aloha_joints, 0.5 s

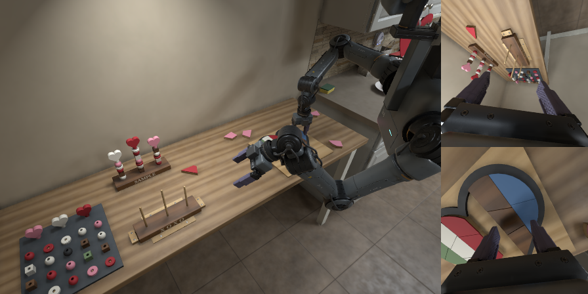R joints 99 56 -124 122 -65 -9 37, 372 -282 61, 0 1 -100, -91 -42 -1, 62. L joints 28 -5 18 121 -24 -103 21, 579 332 298, 70 11 -71, -27 95 -12, 94. Torso joints 550. Base. Camera 455 923 903, 23 -73 -64, -96 -29 -1
[0.491, -0.085, 0.319, 2.106, -0.426, -1.795, 0.367, 1.00, 1.732, 0.975, -2.156, 2.128, -1.128, -0.153, 0.653, 0.66, 0.550, 0.000, 0.000, 0.000]

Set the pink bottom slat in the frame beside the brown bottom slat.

[0.491, -0.082, 0.317, 2.105, -0.425, -1.794, 0.369, 1.00, 1.749, 1.446, -2.139, 2.097, -1.216, -0.170, 0.749, 0.66, 0.550, 0.000, 0.000, 0.000]
